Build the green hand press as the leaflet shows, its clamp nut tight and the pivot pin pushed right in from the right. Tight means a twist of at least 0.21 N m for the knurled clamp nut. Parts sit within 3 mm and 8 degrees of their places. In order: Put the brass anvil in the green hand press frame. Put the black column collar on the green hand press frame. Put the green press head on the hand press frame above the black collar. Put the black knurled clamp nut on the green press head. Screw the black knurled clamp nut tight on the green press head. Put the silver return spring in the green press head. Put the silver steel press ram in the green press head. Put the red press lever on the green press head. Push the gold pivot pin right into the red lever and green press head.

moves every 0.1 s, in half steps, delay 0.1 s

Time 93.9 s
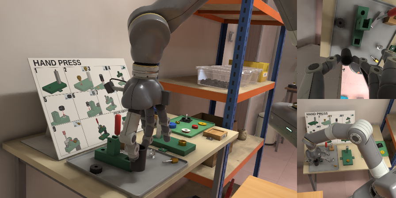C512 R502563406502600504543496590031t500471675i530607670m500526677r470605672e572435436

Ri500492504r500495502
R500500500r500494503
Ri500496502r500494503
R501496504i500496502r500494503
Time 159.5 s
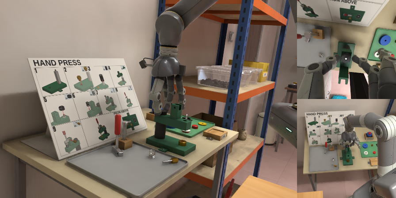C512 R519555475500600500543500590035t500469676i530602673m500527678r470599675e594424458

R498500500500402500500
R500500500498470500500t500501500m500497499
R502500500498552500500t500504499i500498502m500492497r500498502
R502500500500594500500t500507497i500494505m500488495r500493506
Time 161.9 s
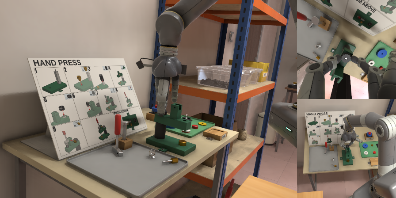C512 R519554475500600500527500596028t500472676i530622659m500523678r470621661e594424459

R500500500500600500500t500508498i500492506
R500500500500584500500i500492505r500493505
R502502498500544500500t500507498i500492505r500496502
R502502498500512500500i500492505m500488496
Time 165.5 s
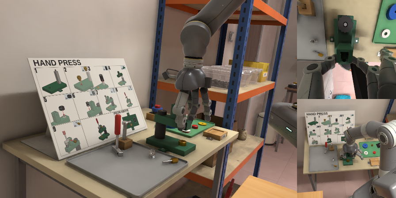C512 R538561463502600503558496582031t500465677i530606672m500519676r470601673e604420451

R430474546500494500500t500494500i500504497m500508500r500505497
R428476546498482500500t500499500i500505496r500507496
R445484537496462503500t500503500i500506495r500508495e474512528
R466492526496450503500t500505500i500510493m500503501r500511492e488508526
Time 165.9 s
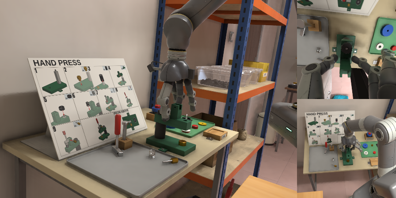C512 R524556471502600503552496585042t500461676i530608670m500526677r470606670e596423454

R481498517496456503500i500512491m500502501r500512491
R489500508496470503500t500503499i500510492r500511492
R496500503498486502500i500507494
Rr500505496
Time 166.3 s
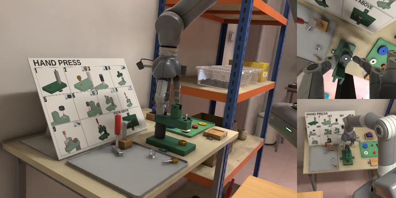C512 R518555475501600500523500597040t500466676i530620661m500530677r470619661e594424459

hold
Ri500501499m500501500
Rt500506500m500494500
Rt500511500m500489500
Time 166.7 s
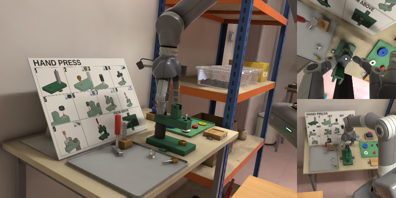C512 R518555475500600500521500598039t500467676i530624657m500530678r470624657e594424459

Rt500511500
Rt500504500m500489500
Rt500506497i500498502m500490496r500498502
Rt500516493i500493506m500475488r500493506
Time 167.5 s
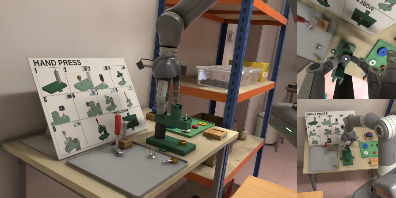C512 R519555475500600500523500597025t500474675i530616664m500522678r470616664e594424459

R500498500498542500500i500492505r500492505
R500498502498548500500i500492505r500492505
R500500502500546500500i500492505r500492505
R500498500500544500500i500492505r500492505
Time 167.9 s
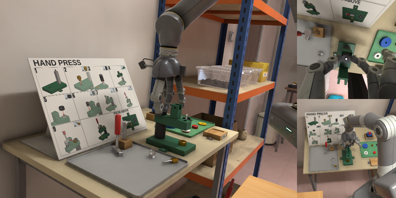C512 R519555475500600500551500586025t500474675i530607670m500522677r470607670e594424457

R500498500500542500500i500492504r500492504
R500500500500540500500
R500498500500538500500
R500498500500538500500i500496502r500496502
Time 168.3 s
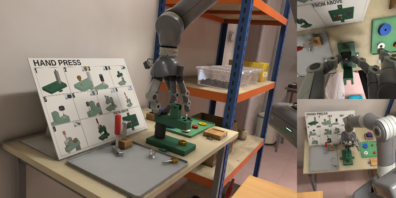C512 R519555475500600500574500567025t500474675i530598675m500522677r470598675e593424456

R500500500500532500500
R504500497498518500500
hold
hold
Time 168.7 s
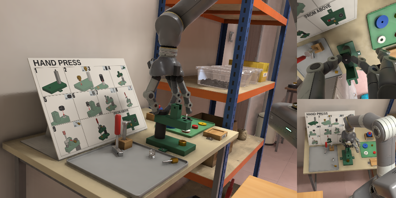C512 R518555475500600500585500553024t500475675i530595677m500522677r470595677e593424455

Rt500516494m500476490
Rt500503499m500496499
Rt500499500m500501500
R503500495t500498500m500502500
Rt500497500m500503500
Rt500495500i500506497m500505500r500506497
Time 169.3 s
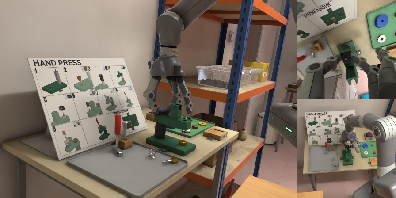C512 R519555475500600500585500553030t500472676i530594677m500525678r470594677e593424455

Rt500494500i500517491m500506500r500517491
Rt500496500i500519489m500504500r500519489
Rt500499500i500517489r500516490
Ri500513490r500513490
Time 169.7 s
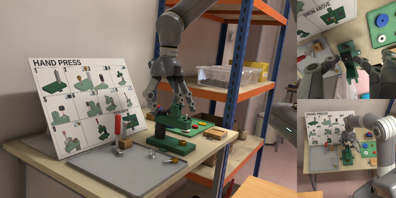C512 R519555475500600500585500553040t500467676i530610668m500530678r470610668e593424455

Ri500511491r500511491
Ri500508493r500509493
Ri500505496
hold
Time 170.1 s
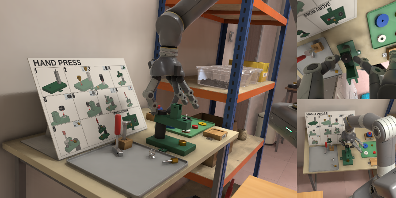C512 R519555475500600500585500553040t500467676i530623658m500530678r470623658e593424455

hold
R500466498500510500500t500504500m500495500
R499430492502520500500
R495410468502530500500t500504500m500496500
R487414441500538498500t500506499i500498502m500491498r500499501
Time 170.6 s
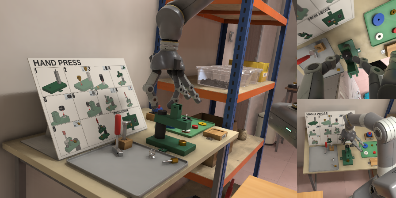C512 R519548474500600500589500546034t500470676i530625657m500527678r470624657e597422454

R480458414500538498500t500502500i500500499m500499500r500500499
R477514396500538498500t500505499i500498502m500491498r500499501
R479566406500536498500t500499501i500501499m500504501r500501499
R484598428500534498500r500504497
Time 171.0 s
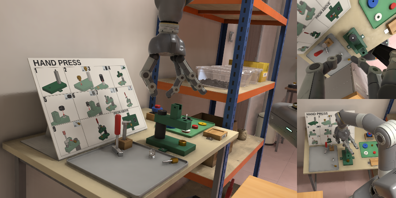C512 R515539457501600500598499519025t500473675i530623658m500522677r470622659e600421448

R489612447498532500500r500502498e430528493
R491610459498530500500i500502498r500501499e431532485
R495590470498524500500m500501500e443530461
R497566478500518502500e460524450
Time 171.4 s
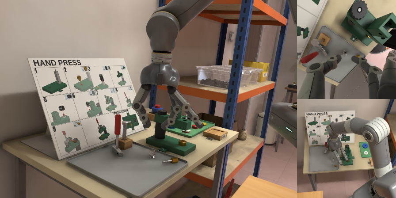C512 R512561444502600500600498494029t500473676i530622659m500525678r470624657e585427445

R498534488e480514467
R500512498500502502500
hold
hold
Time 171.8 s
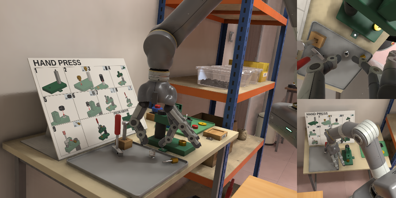C512 R512571440502600500599498486030t500473676i530622659m500526678r470625657e580431437

R500528500e484512486
R500552500e467524471
R500542498e474520474
R500516498e492508485
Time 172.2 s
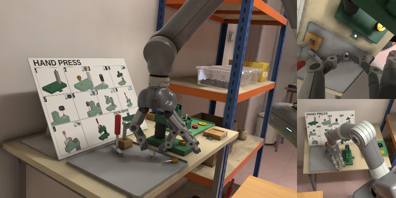C512 R512576440502600500599498486030t500473676i530623659m500526678r470625657e576433434

hold
hold
hold
Rt500505500i500502498m500496500
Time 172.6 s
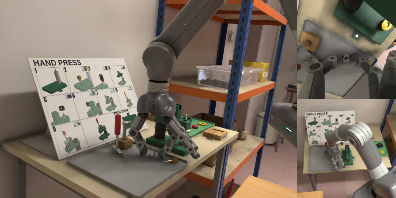C512 R512579440502600500599498486030t500473676i530623659m500526678r470625657e575434432

Rt500511500m500489500
Rt500504499m500496499r500499501
Rt500503500m500498500r500500499
Rt500502499m500498499r500499500
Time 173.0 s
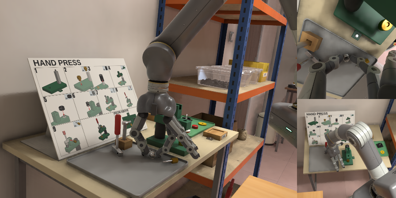C512 R512578440502600500599498486017t500479676i530622660m500519678r470625657e575434432

Rt500506498i500501499m500492498r500498502
Rt500509497i500497502m500487496r500495504
Rt500510497i500493505m500485495r500492506
Ri500492506r500492506
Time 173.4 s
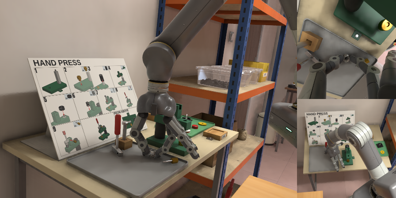C512 R512578440502600500599498486014t500480675i530620661m500518677r470623659e575434432

R500496500i500495504m500487495r500492506
R500492500i500498501r500492505e504498489
R500480502r500492505e513494482
R500468500r500492505e520490483
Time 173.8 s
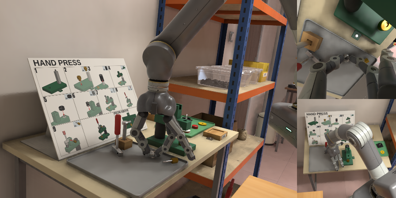C512 R512578440502600500599498486013t500481675i530608670m500518677r470612666e576434431

R500464500i500502498r500492504e521490482
R500466500r500492504e520492483
R500480500r500493504
R500494500
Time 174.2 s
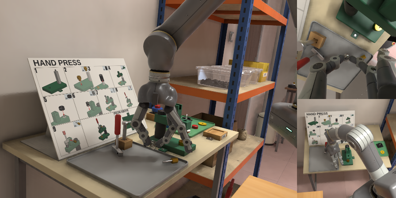C512 R512570440501600500599499486013t500481675i530602674m500518677r470602672e580432428

Rr500496503
Rr500495503
R500496500
R502472502500498500500
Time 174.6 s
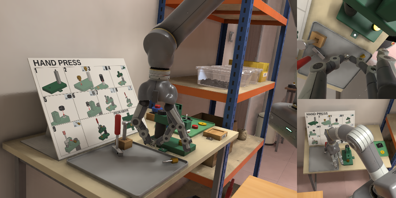C512 R512570440502600500599498486013t500481675i530602674m500518677r470597675e581432427

R505444505500494500500
R509416507500490500500
R509398509500488498500
R510388511500486498500
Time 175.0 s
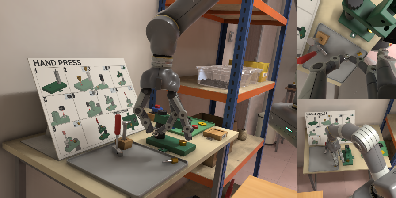C512 R513558441501600500599499490013t500481675i530602674m500518677r470595677e588427430

R514390512500482498500
R530408524502464500500
R547430539502442500500
R559462549500426498500
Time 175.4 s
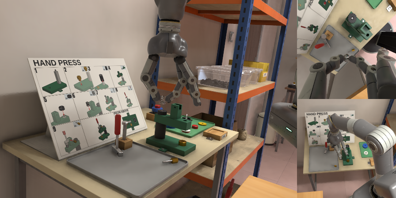C512 R517535444501600500600499508013t500481675i530602674m500518677r470594677e604420438

R563490555500418498500
R565510554502416498500
R563522551502422498500
R542554536502446498500
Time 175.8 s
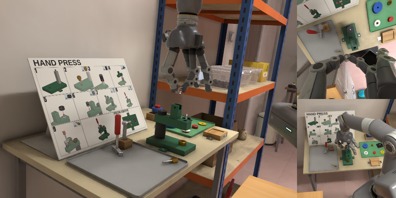C512 R530531456500600501578499563013t500481675i530602674m500518677r470594677e618417446

R521584517502472498500
R507584505
R502564502
R502532502
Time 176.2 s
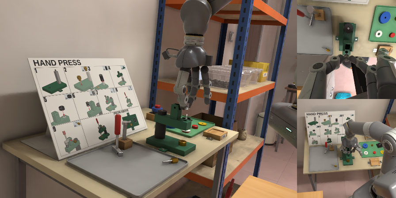C512 R536546461501600502558498582013t500481675i530602674m500518677r470594677e613418445

R500510500500500502500
hold
hold
R502506500
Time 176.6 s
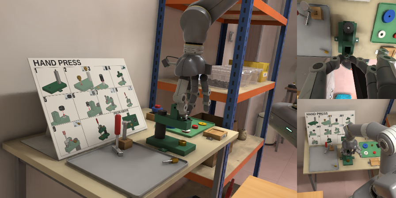C512 R536551461501600502558498582013t500481675i530602674m500518677r470594677e610418444

R502514498
R502514498
R500508500t500506498i500505497m500490497
Rt500502499i500502499m500496499
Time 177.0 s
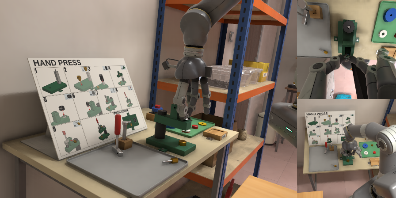C512 R537553461501600502558498582013t500481675i530602674m500518677r470594677e609419444

R500500500t500499500i500501500m500501500
Rt500498500m500502500
Rt500497500m500503500
Rt500496500i500499501m500504500
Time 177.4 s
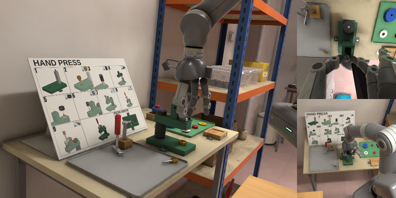C512 R537553461501600502558498582017t500479676i530602674m500520678r470594677e609419443

Rt500494500i500511493m500505500r500515492
Ri500512492r500522487
Rt500496500i500517488r500523486
Ri500511491r500516489
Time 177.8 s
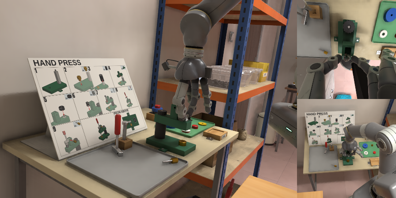C512 R537553461501600502558498582027t500474676i530612668m500525678r470610668e609419443

Ri500505496r500510492
Ri500505496
Rr500503497
Rr500504497
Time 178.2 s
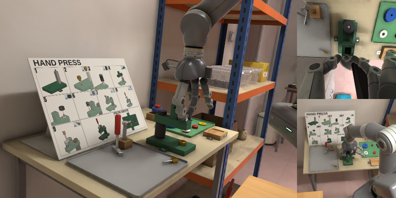C512 R537553461501600502558498582029t500473676i530618663m500525678r470622660e609419444

Ri500505495
R500496500t500498500m500502500r500503497
R498472500500502500500
R494442499500506500500i500503497m500502500
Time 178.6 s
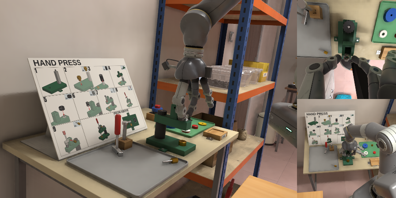C512 R537552461501600502558498582031t500472676i530620661m500526678r470624657e609419444

R473422498500518500500i500503497
R447418496500532498500i500503497
R416440491500550498500i500503497
R395470489500564498500i500503497
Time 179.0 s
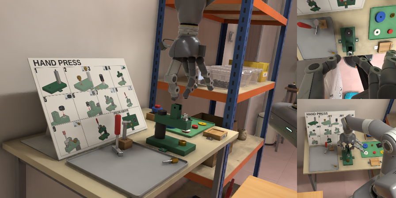C512 R528536460501600502572498569033t500471676i530619662m500527678r470625657e614418445

R383490488500572498500i500506494
R383502490500572498500
R387518492500570500500e389552455
R395538491500564500500
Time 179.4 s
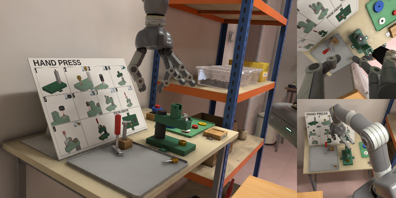C512 R504534457504600501597496522033t500471676i530618662m500527678r470625657e592424437

R422568492500548502500
R453590497500528502500
R482582499500512502500
R494564501501504504500
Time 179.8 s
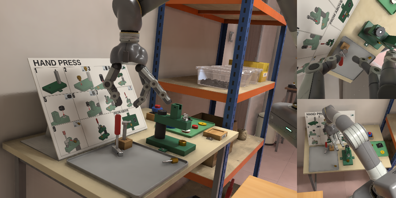C512 R489549456505600500599495491033t500471676i530619662m500527678r470625657e572437429

R500536502
R502512502
hold
hold
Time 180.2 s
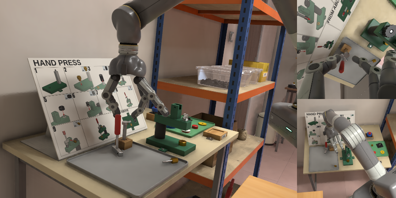C512 R489555456504600500599496490033t500471676i530619662m500527678r470625657e569440428

R502526500
R502548498
R500540498
R500516500
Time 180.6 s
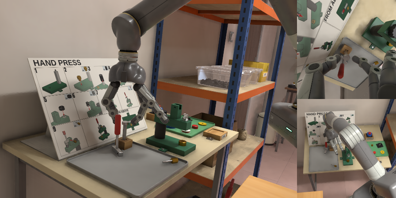C512 R489562456504600500599496490033t500471676i530619662m500527678r470625657e567441428

hold
R502500500
hold
Rt500504500m500496500
